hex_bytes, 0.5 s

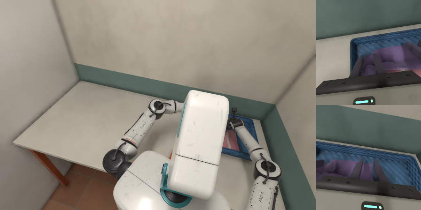R 538 824 750, 19 64 74, 97 0 -25, 39. L 355 821 769, 14 82 56, 97 0 -25, 34. Base. Camera 887, 5 69 72, 100 -7 0

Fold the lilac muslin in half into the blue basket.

7667C38E58B37FF768B1E79E825912800800800BB3800800800
